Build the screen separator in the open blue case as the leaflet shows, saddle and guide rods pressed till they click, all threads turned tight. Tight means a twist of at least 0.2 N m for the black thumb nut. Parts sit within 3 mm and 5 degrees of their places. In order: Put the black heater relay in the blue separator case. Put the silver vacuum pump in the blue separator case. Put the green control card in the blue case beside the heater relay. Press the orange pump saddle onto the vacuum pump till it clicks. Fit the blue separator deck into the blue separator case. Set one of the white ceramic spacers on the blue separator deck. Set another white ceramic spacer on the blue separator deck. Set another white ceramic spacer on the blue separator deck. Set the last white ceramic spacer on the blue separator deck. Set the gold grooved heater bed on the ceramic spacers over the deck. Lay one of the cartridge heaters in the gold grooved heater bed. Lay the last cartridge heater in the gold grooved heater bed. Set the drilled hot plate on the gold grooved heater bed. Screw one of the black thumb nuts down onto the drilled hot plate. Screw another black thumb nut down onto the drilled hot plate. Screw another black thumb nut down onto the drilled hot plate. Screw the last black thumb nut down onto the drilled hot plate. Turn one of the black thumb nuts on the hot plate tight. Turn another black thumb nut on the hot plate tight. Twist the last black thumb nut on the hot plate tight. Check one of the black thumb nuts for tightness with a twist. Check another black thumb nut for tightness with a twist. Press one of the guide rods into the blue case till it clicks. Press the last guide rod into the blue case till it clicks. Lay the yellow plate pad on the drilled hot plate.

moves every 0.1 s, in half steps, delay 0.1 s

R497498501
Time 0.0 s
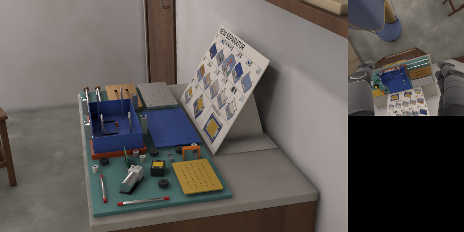C524 R390551612500600499515500599152t500408677i515590678m485590678e381454498

B500501505
B501504519
B503509536
B504513551
B504515562
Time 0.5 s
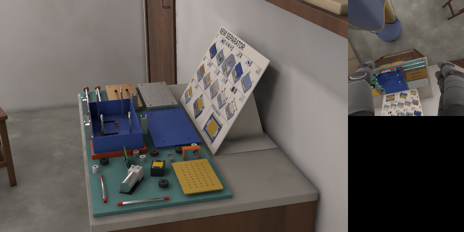C524 R385550620500600500507500600152t500408677i515590678m485590678e383454504

B504515566
B504515564
B504514556
B503511543
B501506526
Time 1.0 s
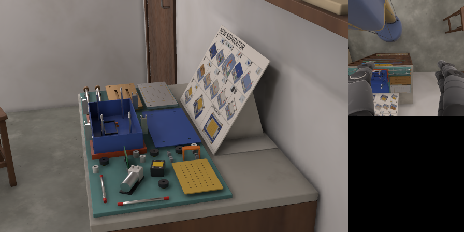C524 R366551645501600499485501599152t500408677i515590678m485590678e390454531

hold
hold
hold
hold
hold
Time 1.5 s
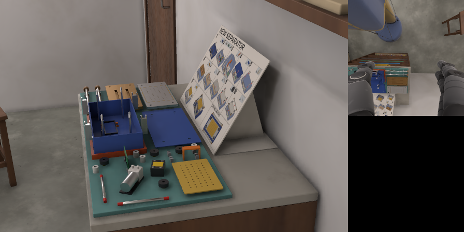C524 R363550647501600500483500598152t500408677i515590678m485590678e390454536

hold
hold
hold
hold
R498508499e502510501
R498522499e502524501
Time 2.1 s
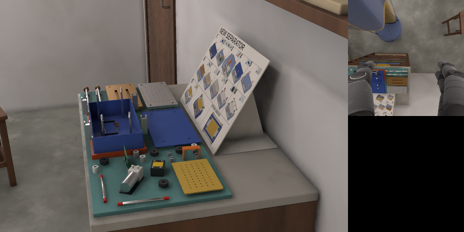C524 R363551647501600500483500598152t500408677i515590678m485590678e390454536

R498538499e504540501
R498548499e506548502
R498552499e506550502
R496548501e504546501
R496540501e502542501
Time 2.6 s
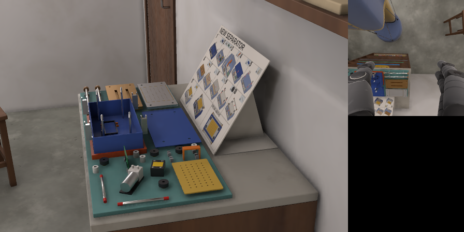C524 R363562647500600500483501598152t500408677i515590678m485590678e391463536

R498528499e497538497
R498512499e493524496
hold
hold
hold
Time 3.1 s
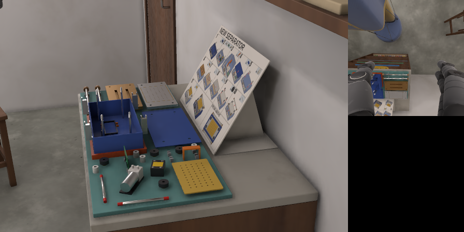C524 R363567647500600500483500598152t500408677i515590678m485590678e390471536

hold
hold
hold
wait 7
R511504487t500504500i500496500m500496500
R524512472501502498500t500512500i500488500m500488500
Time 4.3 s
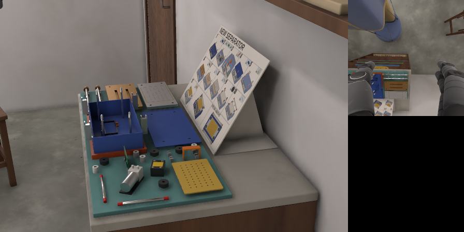C524 R363567647500600500483500598152t500408677i515590678m485590678e390471536

R544520452
R558528435499504497500t500510499i500489499m500489499
R570532425499504497500t500508499i500490499m500490499e555508432
R574534422499504497500t500507500i500489500m500489500e553508425
R576534420499504497500t500506500i500488500m500488500e551510425
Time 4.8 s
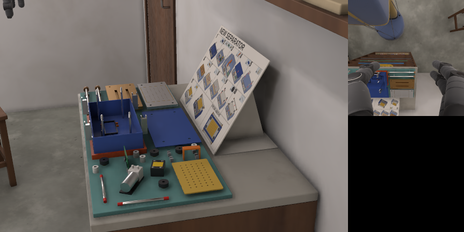C524 R376574634502600500485501599129t500423677i515574678m485574678e402473524

R576534420499504496500t500506500i500487500m500487500e548512423
R576536420499504496500t500507500i500488500m500488500e545514425
R576534420499504496500t500508500i500488500m500488500e541516425
R575534422499504496500t500508500i500488500m500488500e538518426
R575536422499506496500t500509500i500488500m500488500e534518425
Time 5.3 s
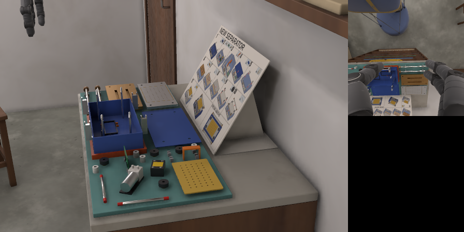C524 R397583612504600500488500599101t500433677i515557678m485557678e415476503

R575536422t500509500i500488500m500488500e530518426
R575534422499504497500t500510500i500488500m500488500
R575534422498504495500t500510500i500495500m500495500
R575534422498506495500t500510500i500495500m500495500
R574534422499504496500t500512500i500497500m500497500e521526427
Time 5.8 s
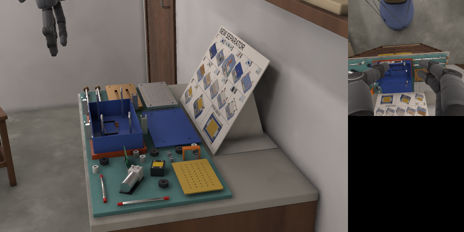C524 R418593591507600500492500600071t500447677i515540678m485540678e423482483

R575534422499504496500t500512500e517526426
R576534420499504496500t500508499i500492499m500492499e515526427
R575536422499504496500t500502500i500499500m500499500e516530429
R575536422499504496500t500507499i500495499m500495499e515532431
R575538422499506496500t500501500i500503500m500503500e515534433
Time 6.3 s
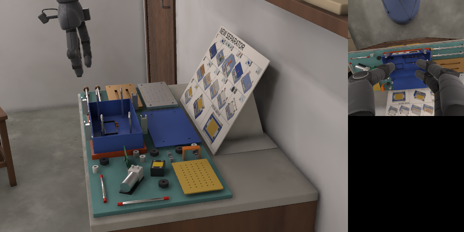C524 R438602570509600500496500600052t500460676i515534678m485534678e428489463

R575540424499506496500e514536435
R572544425499504496500e515540439
R569546429498504495500e515542444
R566548432499504496500e514542446
R565552436499504496500
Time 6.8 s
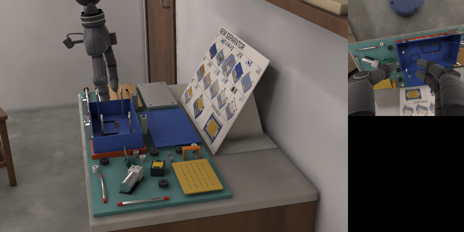C524 R458614549511599500500500600053t500462676i515537678m485537678e432499445

R564554437499504496500
R561556439499504496500
R562556437e512546453
R559556438499502496500e511544457
R558554442499504496500e509542461
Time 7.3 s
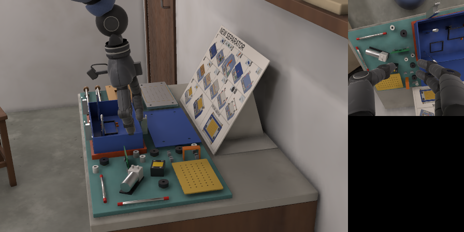C524 R476629532513599500503500600053t500462676i515537678m485537678e435511432

R549550451499504496500
R536544462499502496500
R520534479
R507526492
R499512502
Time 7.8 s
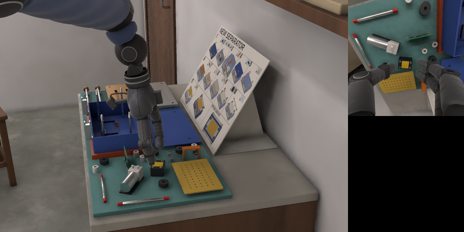C524 R487642520515599500505500600053t500462676i515537678m485537678e438520425

hold
R497496503
hold
hold
hold
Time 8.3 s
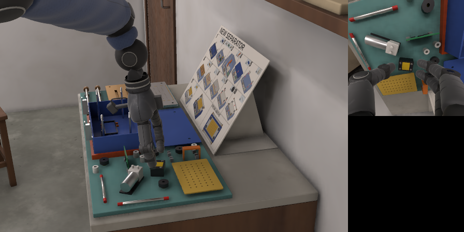C524 R487644520516599499505500600053t500462676i515537678m485537678e438521425

R497496503
R496494505
hold
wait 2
R502508501500502500500
R507520498500504500500
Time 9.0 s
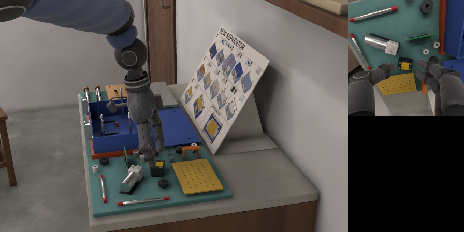C524 R487644520516599499505500600053t500462676i515537678m485537678e438521425

R509526499500504500500
R504526499500504500500e510516501
R500520500e508512501
R497514501e507512498
R497506501500500500500e505510498
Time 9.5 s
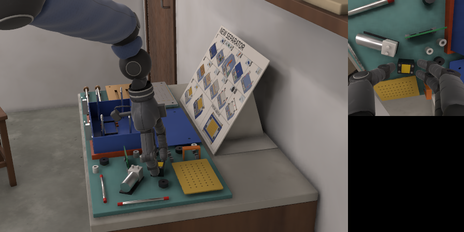C524 R489650520515599499508500600053t500462676i515537678m485537678e441524426

R497502501e503508497
Re501504496
Rt500503500i500497500m500497500
Rt500504500i500496500m500496500
hold
Rt500504500i500496500m500496500
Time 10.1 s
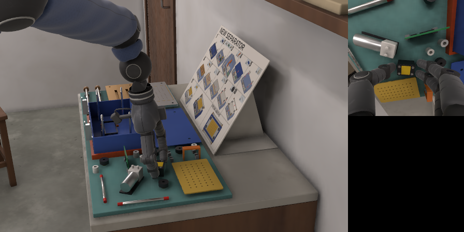C524 R489651520515599499508499600049t500464676i515535678m485535678e441525426

Rt500504500i500496500m500496500
Rt500504501
Rt500499500i500496500m500496500
Rt500502499i500499500m500499500
Rt500508497i500495499m500495499
Rt500515496i500492498m500492498
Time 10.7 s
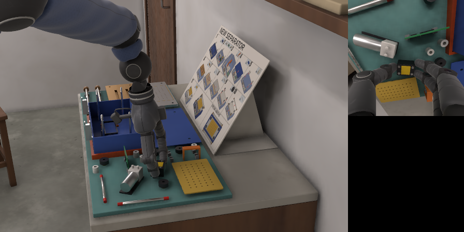C524 R489651520515599499508499600042t500466677i515531678m485531678e441525426

Rt500515496i500490498m500490498
Ri500489497m500489497
Rt500514496
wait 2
R497480501
R497460503
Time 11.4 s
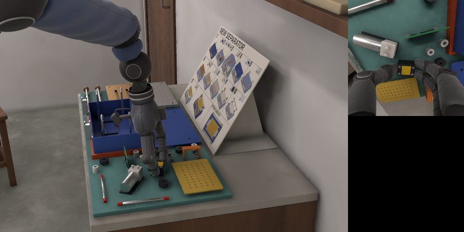C524 R489651520515599499508499600039t500469676i515531678m485530678e441525426

R490440516500498500500
R483426532500494500500e483464513
R473414548500490500500e481452525
R465406558500488500500e481448531
R459408569500486500500e484448539
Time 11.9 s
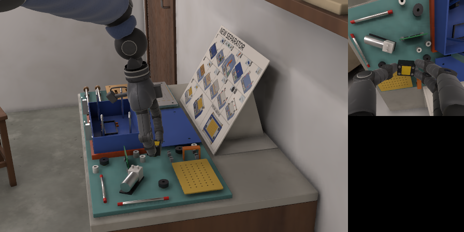C524 R486636525515599500504499600039t500469676i515531678m485530678e437516429

R454418577499486502500e488452547
R449434586499484502500e494460555
R445452593500482500500e500468561
R443476599500480500500e511478567
R443502599500480500500e521490573
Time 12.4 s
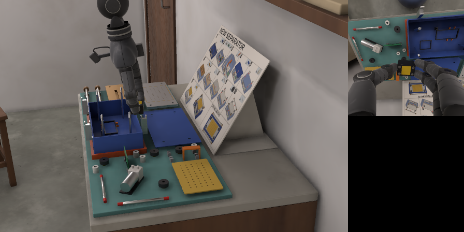C524 R474617546515599502491500600039t500469676i515531678m485530678e434503443

R453534581500484500500e529508563
R465558558502488501500e534524548
R479580531e540540531
R490592511e544552519
R497588503e542554512
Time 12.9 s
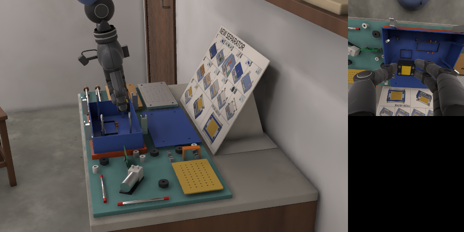C524 R464628564515599503478500598039t500469676i515531678m485530678e441505459

R498572499e533546507
R496550501
R496532501
R497514501
hold
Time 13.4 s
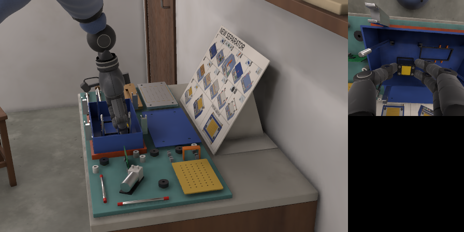C524 R463645564515599504478499598039t500469676i515531678m485530678e449514462

hold
hold
R498498499500498500500
R501502496
R501506496500498500500
R501508498
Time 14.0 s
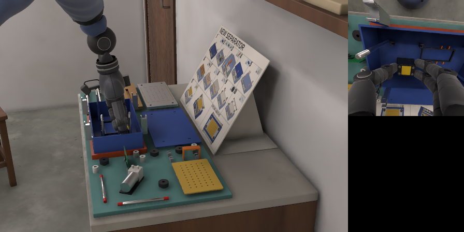C524 R464647564515599504477499597039t500469676i515531678m485530678e449515462

R500508500
R497508501
R497506501
R497496501
hold
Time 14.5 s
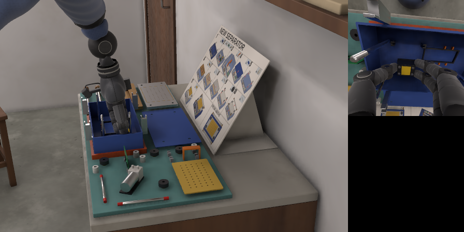C524 R464649563514599504477499597038t500469676i515530677m485530677e450517461

hold
hold
hold
hold
hold
R497502503
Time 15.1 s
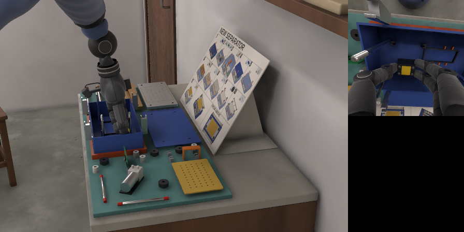C524 R464648563514599504477499597038t500469676i515530677m485530677e450517461

R497506503498500499500
hold
hold
R497498501
hold
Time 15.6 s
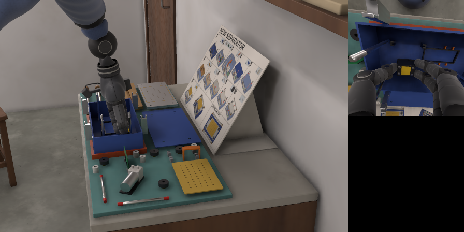C524 R464649563515599504477500597038t500469676i515530677m485530677e450517462

hold
hold
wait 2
Rt500507499i500494499m500494499
Rt500501500i500499500m500499500
Rt500499500i500501500m500501500
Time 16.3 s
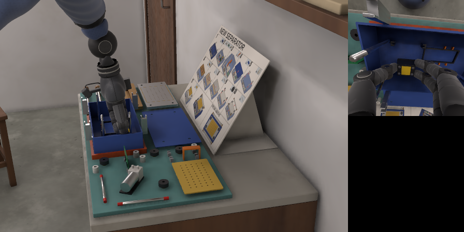C524 R464649563514599504477500597039t500469676i515530677m485530677e450517462

Rt500498500i500503500m500503500
Rt500497500i500504500m500504500
Ri500503500
Rt500498500
Rt500498500
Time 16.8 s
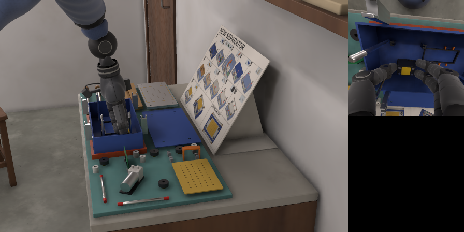C524 R464649563514599504477500597047t500465676i515535678m485534678e450517462

Rt500498500m500501500
Ri500501500
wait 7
R501496503498500506500
R503494503496502511500t500504500i500497500m500496500
R501494504497502509500t500505500i500496500
Rm500495500
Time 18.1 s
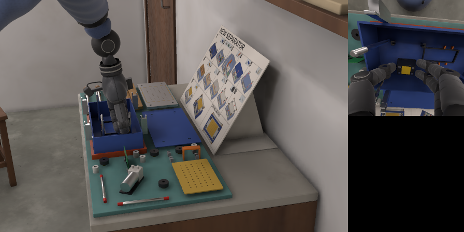C524 R464648563511599502477500597049t500464676i515535678m485535678e451517463

Rt500505500i500496500m500496500
Rt500499500i500496500m500495500
Rt500499500i500500501m500501500
Rt500506498i500497499m500496499
Rt500513497i500494498m500493498
Rt500517495i500489497m500489497
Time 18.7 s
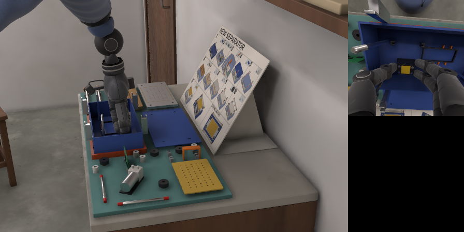C524 R464648564509600502478500597041t500468676i515531678m485531678e451517463

Rt500514496
Rt500514496i500489497m500488497
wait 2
R497492501
R497488501
R497486501
R497488501
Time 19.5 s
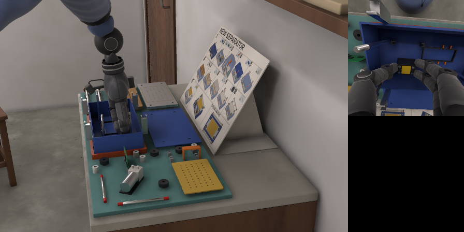C524 R464647564509600502478500597039t500469676i515531678m485530678e450517463

hold
R499494502
hold
hold
R497498501501500498500
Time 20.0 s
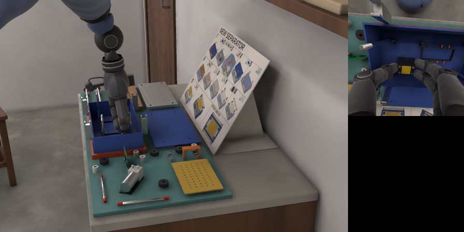C524 R465646564509600502478500597039t500469676i515531678m485530678e450516463

R496498501499500489500
R493498502499498478500
R490498503499498472500
R491498501500498470500e490476530
R494498500499498472500
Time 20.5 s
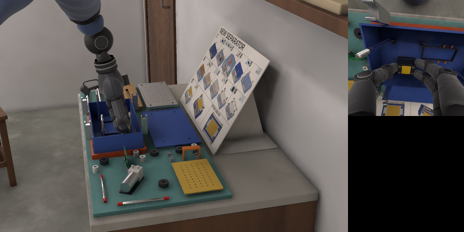C524 R464646564521598502477503597039t500469676i515531678m485530678e449514465

R494498500498498476500
R496502501499498485500
R497506501
R497508501
R497506503
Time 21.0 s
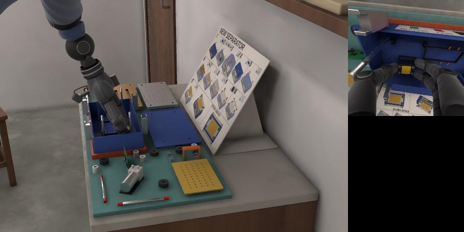C524 R464647563538593502476508597039t500469676i515531678m485530678e447510472

R494502504
R492498504
R492496504
R495496502499502502500
R497498503500502506500
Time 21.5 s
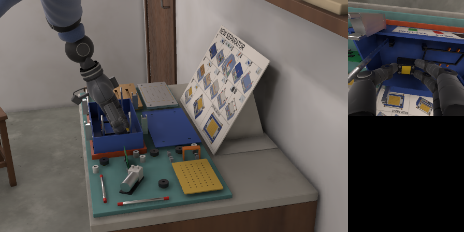C524 R463648564538593502476508597039t500469676i515531678m485530678e448511473

R501500503502500513500
R504502499507500517500
R505504498511500518500
R503504497509500511500
hold
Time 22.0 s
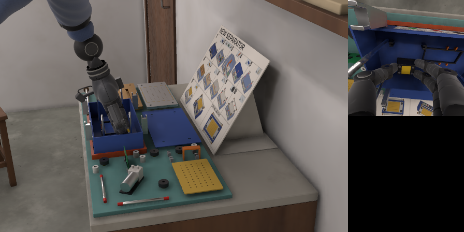C524 R464649564527596505476502597038t500469676i515530677m485530678e450515465

hold
Rt500511497i500492498m500491497
Rt500504499i500497499m500497499
Rt500499500i500501500m500501500
Rt500498500i500502500m500502500
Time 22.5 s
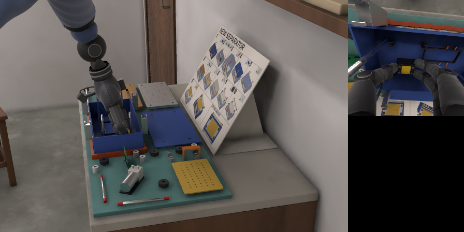C524 R464649564525597507476500597039t500469676i515531677m485530678e450516462

R497498501t500497500i500503500m500503500
Rt500497500i500503500m500503500
Rt500497500
Rm500502500
Rt500498500
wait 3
R497480501
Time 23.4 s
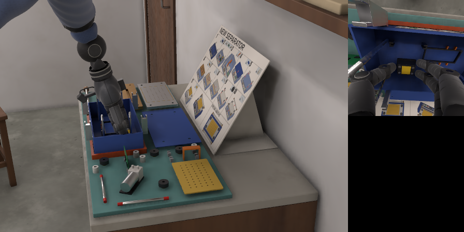C524 R464649563525596507476500597049t500463676i515535678m485535678e450516462

R497458501e482478485
R497434501e471464479
R497418503t500495500i500505500m500505500e468460476
R499404504t500487500i500513500m500513500e463456472
R500402500500496500500t500480500i500520500m500520500e459456473
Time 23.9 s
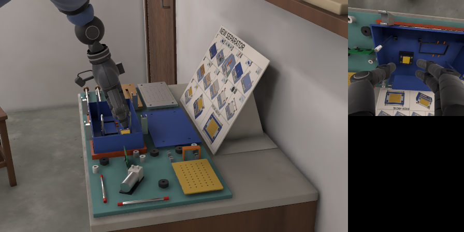C524 R464635563526596507476499597053t500461676i515537678m485537678e444509459

R499414489496486501500e460462467
R502430477490470499500t500488500i500511500e466470465
R507462462484450499500t500496500e473484461
R509490448480436497500e481496457
R509512442477428498500e488506456
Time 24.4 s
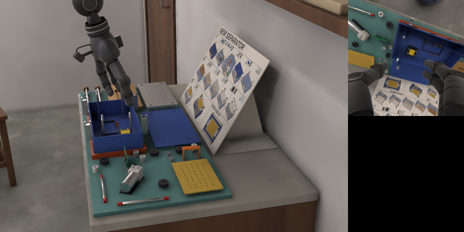C524 R465618557525597506451507587091t500442676i515556678m485555678e434499451

R509518442477426498500e491508459
R509524442477426498500e493510459
R508524441477426498500e491510459
R508524441479426499500e491512459
R508524441479424499500e491514459
